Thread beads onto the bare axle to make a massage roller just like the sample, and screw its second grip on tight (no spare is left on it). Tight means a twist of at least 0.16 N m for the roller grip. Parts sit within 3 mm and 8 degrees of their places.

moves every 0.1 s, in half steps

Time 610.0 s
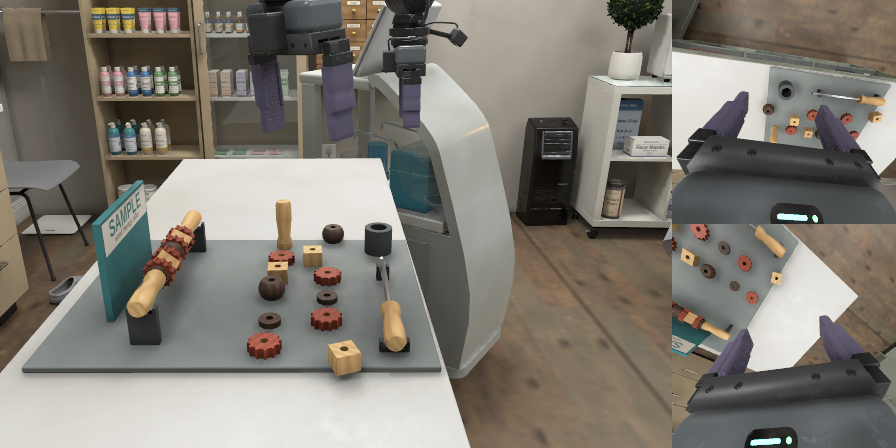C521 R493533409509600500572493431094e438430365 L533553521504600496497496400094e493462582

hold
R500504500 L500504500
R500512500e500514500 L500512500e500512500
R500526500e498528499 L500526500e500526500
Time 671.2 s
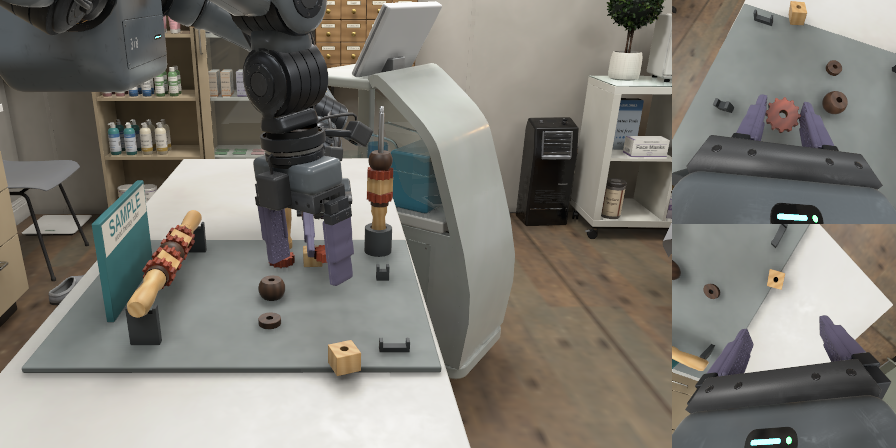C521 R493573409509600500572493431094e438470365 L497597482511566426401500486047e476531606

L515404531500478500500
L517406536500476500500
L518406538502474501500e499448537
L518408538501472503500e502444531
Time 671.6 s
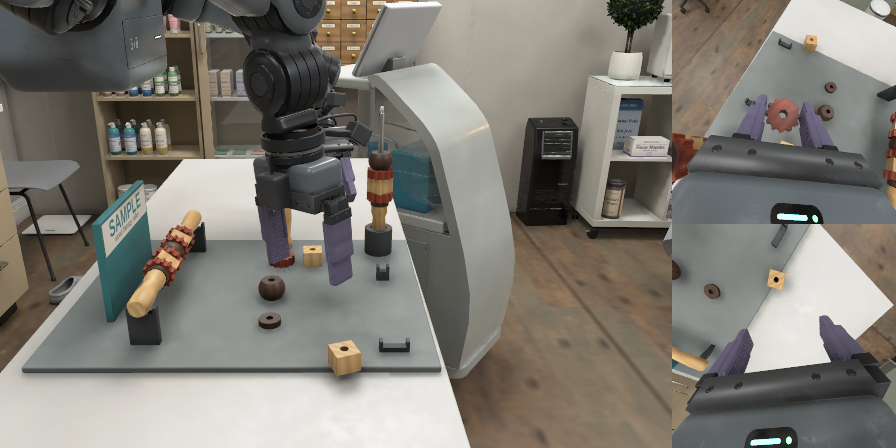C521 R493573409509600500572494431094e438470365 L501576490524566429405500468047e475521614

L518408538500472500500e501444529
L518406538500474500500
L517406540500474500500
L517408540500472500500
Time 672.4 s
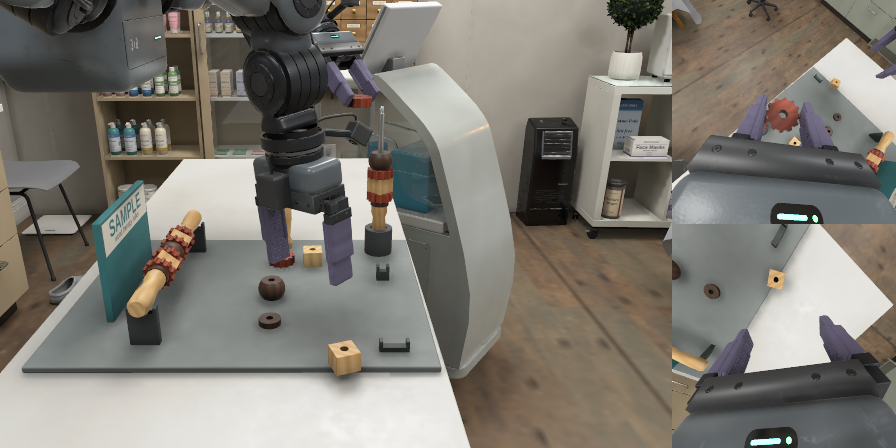C521 R493573409509600500572493431094e438470365 L513539509549566443424500435047e474496623

L555494528500498500500
L537508516
L518512508
L506510502
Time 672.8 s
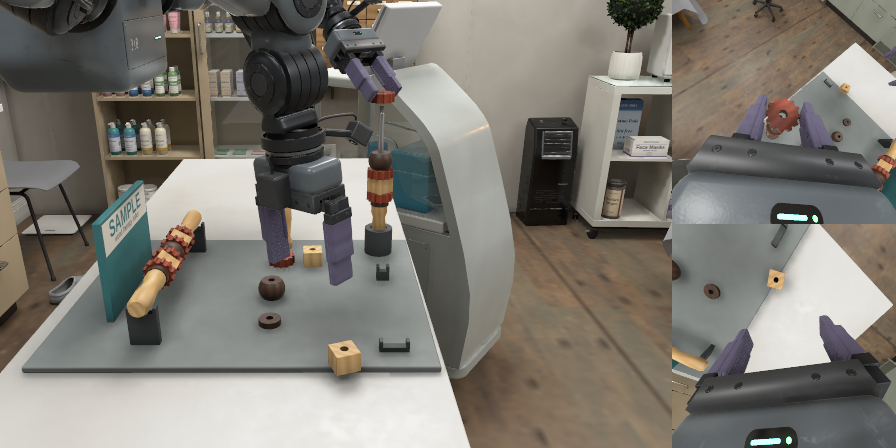C521 R493573409509600500572493431094e438470365 L522539513549566443424500434047e471498625

L502504501e499494502
hold
hold
hold
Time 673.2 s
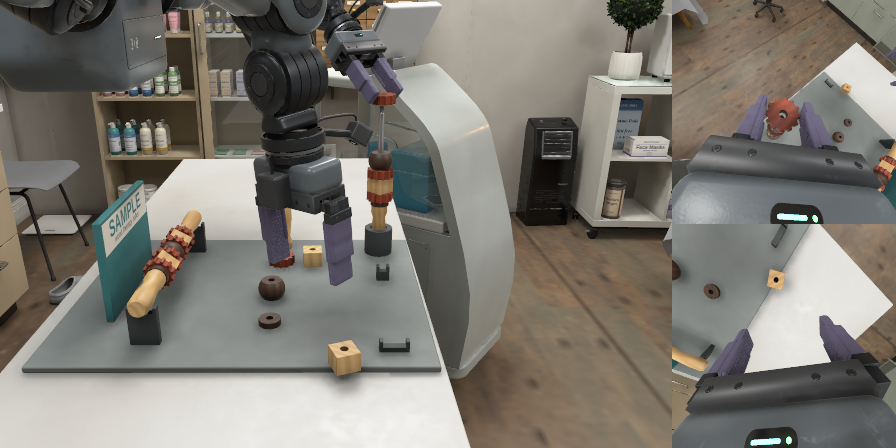C521 R493573409509600500572493431094e438470365 L522540513549566443425500434047e471497625

L498504499
L498508499
L500512500
L500512500500498500500
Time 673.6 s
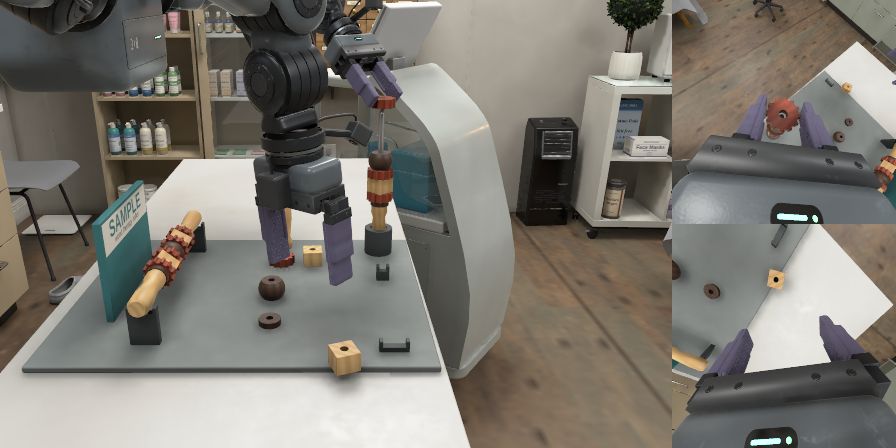C521 R493573409509600500572493431094e438470365 L522542513549566444425500434047e471498625

hold
hold
hold
L500512500
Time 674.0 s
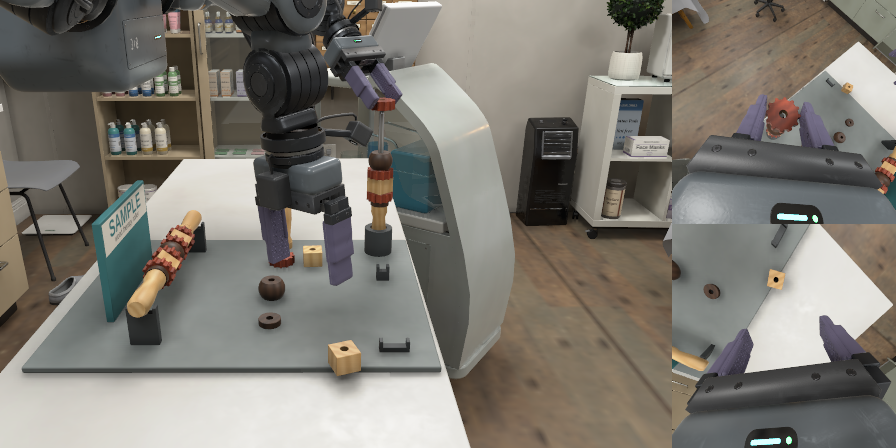C521 R493573409509600500572493431094e438470365 L522542513550566444425500434047e471498625

L500528500
L500550500
L499566502
L500564500
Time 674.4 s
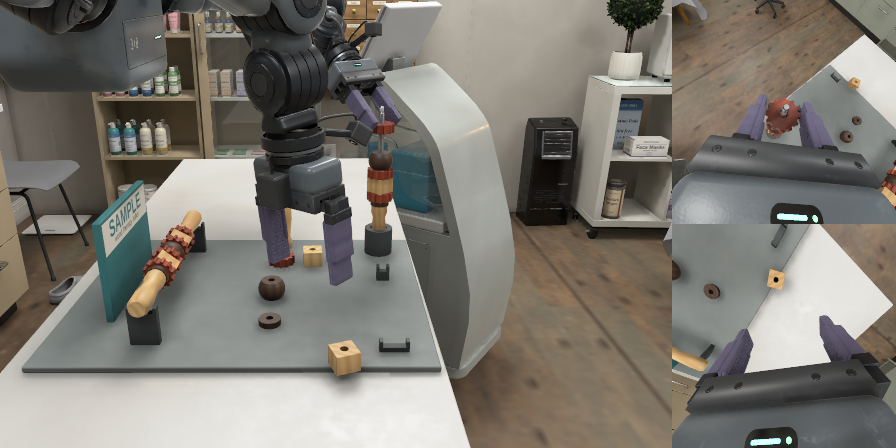C521 R493573409509600500572493431094e438470365 L522554513550566444425500434047e470505625

L500552500
L500536500
L499522502500500500515
L499510502
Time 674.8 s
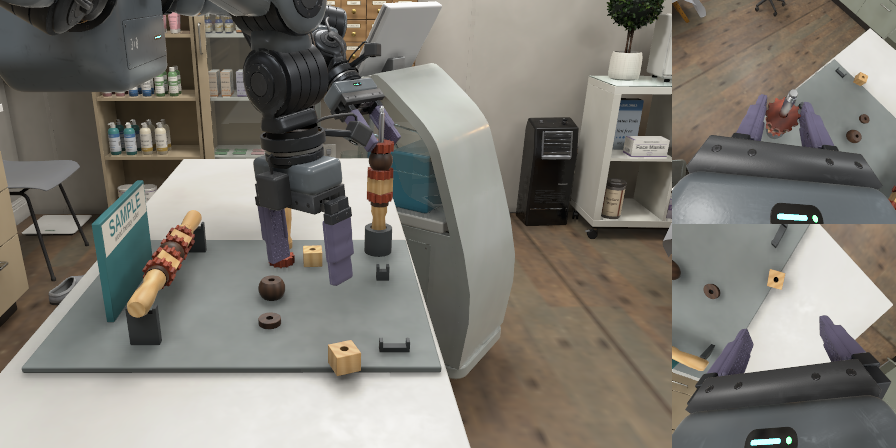C521 R493573409509600500572493431094e438470365 L522561513550566444425500434047e469510626

hold
hold
hold
hold
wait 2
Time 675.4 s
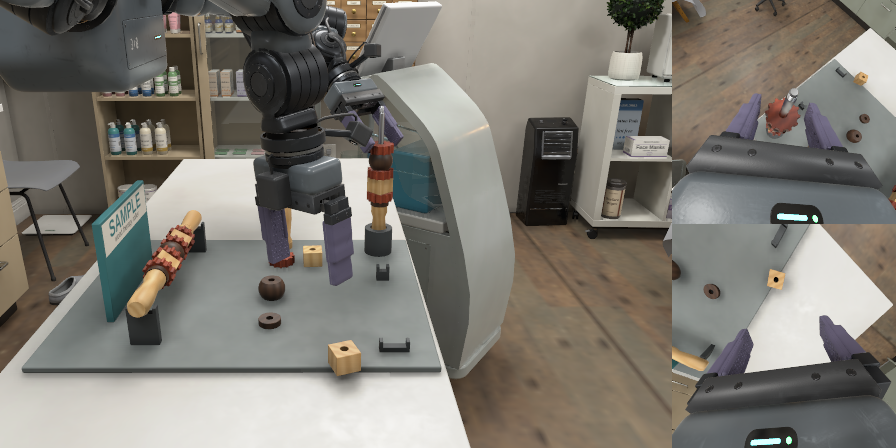C521 R493573409509600500572493431094e438470365 L522561513550566444425500434062e468510626

L491498511
L477492523
L455482524498502499500
L440472513498506499500
